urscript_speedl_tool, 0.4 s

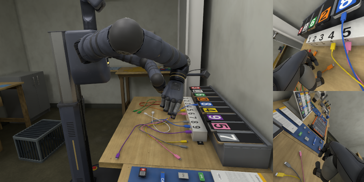R 124 285 606, -19 98 5, -28 0 -96, 6, tips 17 32 106, 18 62 108, 6 44 74, -10 40 66, -21 39 59. L 168 396 987, -12 98 15, -78 0 -63, 9, tips 18 -30 106, 18 -64 108, 6 -43 74, -10 -41 63, -21 -39 58. Base. Camera 432, -1 28 96, 100 5 0

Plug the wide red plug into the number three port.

speedl(in_tool([0.000, 0.000, 0.000, 0.00, 0.00, 0.00]), a=5) # right
rq_move(237) # right
set_thumb([0.000, 0.000, 0.000]) # right
set_index([0.000, 0.000, 0.000]) # right
set_middle([0.000, 0.000, 0.000]) # right
set_ring([0.000, 0.000, 0.000]) # right
set_little([0.000, 0.000, 0.000]) # right
speedl(in_tool([-0.005, -0.002, -0.021, 0.00, 0.00, 0.00]), a=5) # left
rq_move(231) # left
set_thumb([0.000, 0.000, 0.000]) # left
set_index([0.001, 0.002, 0.000]) # left
set_middle([0.000, 0.000, 0.000]) # left
set_ring([0.000, 0.003, 0.005]) # left
set_little([-0.001, 0.000, 0.002]) # left
set_base([0.000, 0.000, 0.000])
